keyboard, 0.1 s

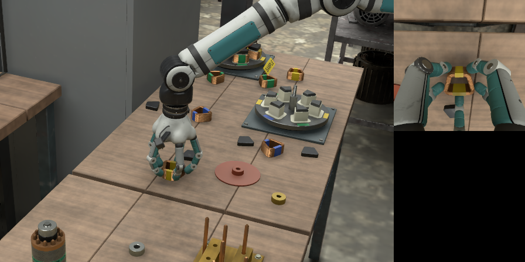R -9 822 1332, 0 100 0, -30 0 95, 57, tips 0 -36 147, 32 -10 147, 22 30 147, -21 29 147, -36 -12 147. Base. Camera 1707, 3 47 88, 100 -6 0

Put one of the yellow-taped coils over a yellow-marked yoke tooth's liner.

> x6 thumb 0 2 0 index -2 0 0 ring 2 -2 0
